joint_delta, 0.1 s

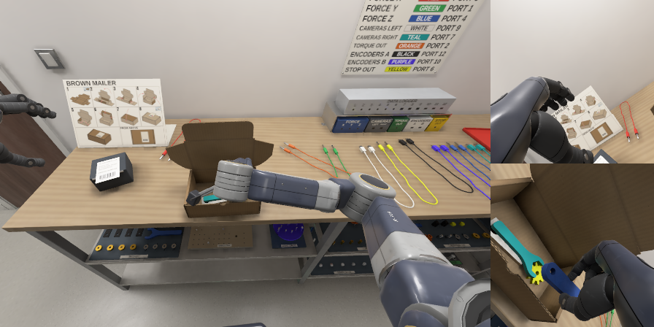R joints 14 69 -79 103 24 -104 55, 494 -31 1009, 15 -32 -93, 97 21 9, 12, tips 15 28 124, 15 64 125, 6 45 65, -10 43 58, -22 41 53. L joints 107 86 -60 118 97 -41 4, 449 362 1249, 64 -12 -76, -75 13 -65, 80, tips 15 1 124, 21 -94 126, 4 -94 125, -13 -94 122, -27 -94 107. Torso joints 608. Base. Head -5 44. Camera 114 -3 1473, 71 -6 -70, -9 -100 0

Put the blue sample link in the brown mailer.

R502500500501500501500488t501506499i501494499m500500500l500500500 L500501500501499501502501t500500500i500500500m500500500r500500500l500498500 B497517501 E499500
